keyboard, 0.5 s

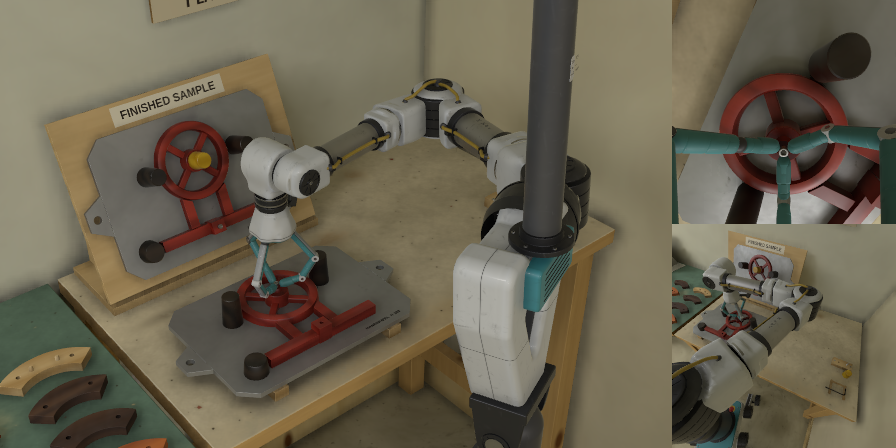R -135 1095 1413, 0 100 0, 61 1 -79, 11, tips 0 -12 167, 10 6 167, -11 6 167. Base. Camera 1141, -1 55 83, 100 2 0

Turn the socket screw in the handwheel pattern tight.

> d1 s1 q56 x11 thumb 0 5 -1 index -5 -2 -1 middle 5 -2 -1
